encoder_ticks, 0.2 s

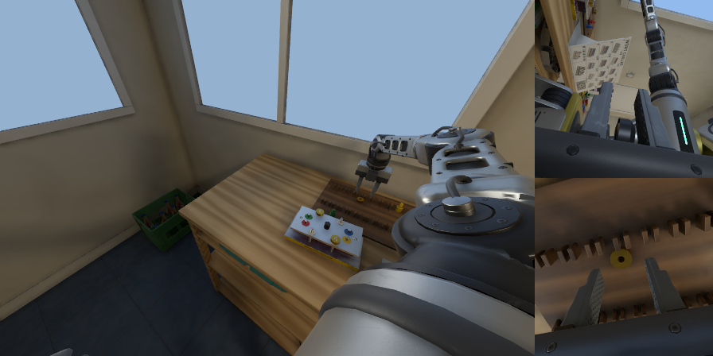R joints 53 85 -84 42 -68 68 -151, 255 -727 849, 0 0 -100, -97 -24 0, 44. L joints 103 52 -147 108 -159 -66 126, 302 102 1001, -32 -95 0, -1 0 100, 25. Torso joints 432. Base. Camera 105 -58 1320, 60 -54 -59, -67 -75 0
2655,3017,1090,2530,1271,2820,327,44,3224,2636,372,3281,243,1302,3485,25,432,0,0,2048

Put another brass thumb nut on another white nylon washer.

2640,3010,1085,2533,1285,2796,329,38,3224,2636,372,3281,243,1302,3485,25,432,0,0,2048
